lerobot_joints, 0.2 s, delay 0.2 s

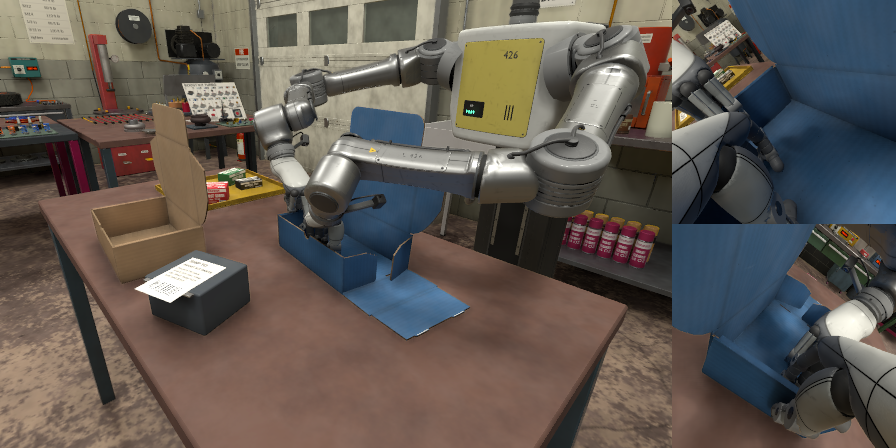R joints 63 50 -69 101 96 -57 -36, 606 -113 48, 0 -7 -100, -3 100 -7, 9, tips 19 50 132, 26 76 134, 7 75 134, -11 44 54. L joints 58 31 -58 83 98 -69 -53, 607 21 4, -8 -2 -100, 26 96 -4, 21, tips 16 -24 120, 18 -74 122, 7 -47 79, -11 -44 70. Torso joints 701. Base. Camera 989 640 383, -50 -78 -38, -84 54 1
{"right_j1.pos": 63.2, "right_j2.pos": 49.9, "right_j3.pos": -68.8, "right_j4.pos": 100.9, "right_j5.pos": 95.8, "right_j6.pos": -56.6, "right_j7.pos": -35.7, "right_grip.pos": 9, "right_thumb_x.pos": 18.6, "right_thumb_y.pos": 50.0, "right_thumb_z.pos": 132.5, "right_index_x.pos": 25.6, "right_index_y.pos": 76.1, "right_index_z.pos": 134.4, "right_middle_x.pos": 6.7, "right_middle_y.pos": 75.2, "right_middle_z.pos": 134.3, "right_ring_x.pos": -11.4, "right_ring_y.pos": 43.9, "right_ring_z.pos": 54.3, "left_j1.pos": 58.1, "left_j2.pos": 31.3, "left_j3.pos": -58.4, "left_j4.pos": 82.9, "left_j5.pos": 98.4, "left_j6.pos": -69.5, "left_j7.pos": -53.2, "left_grip.pos": 20, "left_thumb_x.pos": 15.5, "left_thumb_y.pos": -23.9, "left_thumb_z.pos": 119.7, "left_index_x.pos": 17.6, "left_index_y.pos": -74.3, "left_index_z.pos": 121.7, "left_middle_x.pos": 6.7, "left_middle_y.pos": -47.1, "left_middle_z.pos": 78.6, "left_ring_x.pos": -10.6, "left_ring_y.pos": -43.9, "left_ring_z.pos": 69.8, "t1.pos": 700.7, "forward.pos": 0.0, "left.pos": 0.0, "turn_left.pos": 0.0}

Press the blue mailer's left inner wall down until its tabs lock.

{"right_j1.pos": 63.3, "right_j2.pos": 49.6, "right_j3.pos": -68.8, "right_j4.pos": 100.6, "right_j5.pos": 96.1, "right_j6.pos": -57.3, "right_j7.pos": -35.6, "right_grip.pos": 20, "right_thumb_x.pos": 15.3, "right_thumb_y.pos": 32.4, "right_thumb_z.pos": 134.5, "right_index_x.pos": 25.7, "right_index_y.pos": 69.4, "right_index_z.pos": 135.4, "right_middle_x.pos": 6.7, "right_middle_y.pos": 69.6, "right_middle_z.pos": 135.4, "right_ring_x.pos": -10.6, "right_ring_y.pos": 43.5, "right_ring_z.pos": 69.2, "left_j1.pos": 57.5, "left_j2.pos": 31.0, "left_j3.pos": -58.5, "left_j4.pos": 82.4, "left_j5.pos": 98.6, "left_j6.pos": -69.2, "left_j7.pos": -53.9, "left_grip.pos": 21, "left_thumb_x.pos": 14.7, "left_thumb_y.pos": -23.9, "left_thumb_z.pos": 122.4, "left_index_x.pos": 16.8, "left_index_y.pos": -77.8, "left_index_z.pos": 123.3, "left_middle_x.pos": 6.7, "left_middle_y.pos": -47.1, "left_middle_z.pos": 78.2, "left_ring_x.pos": -10.6, "left_ring_y.pos": -43.9, "left_ring_z.pos": 69.9, "t1.pos": 698.7, "forward.pos": 0.0, "left.pos": 0.1, "turn_left.pos": 0.0}
